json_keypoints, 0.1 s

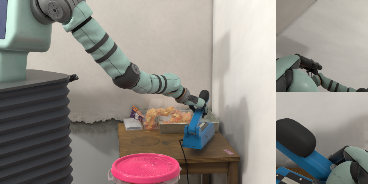R 649 -355 135, 52 22 -82, 38 -93 0, 2, tips 13 32 102, 16 50 102, 3 42 103. L 339 106 264, -45 -88 17, -85 36 -38, 81, tips 13 10 103, 18 -89 104, 3 -89 105. Camera -807 -1321 597, 73 65 -21, 66 -75 -2
{"right": {"points": [586.4, -381.5, 233.4, 645.3, -345.3, 134.7, 653.5, -365.3, 134.6], "thumb": [12.7, 32.1, 101.6], "index": [15.9, 50.4, 102.4], "middle": [2.8, 42.2, 103.4]}, "left": {"points": [392.1, 211.3, 243.2, 295.6, 124.0, 245.1, 381.5, 87.9, 283.1], "thumb": [12.7, 10.3, 103.3], "index": [17.8, -89.0, 104.3], "middle": [3.4, -89.5, 105.3]}}

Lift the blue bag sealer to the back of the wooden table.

{"right": {"points": [585.8, -381.3, 237.7, 645.2, -345.9, 139.1, 652.8, -364.6, 139.0], "thumb": [17.7, 61.3, 84.4], "index": [16.7, 34.6, 96.0], "middle": [4.8, 29.5, 96.4]}, "left": {"points": [391.3, 211.8, 243.6, 294.8, 124.6, 245.4, 380.6, 88.5, 283.6]}}
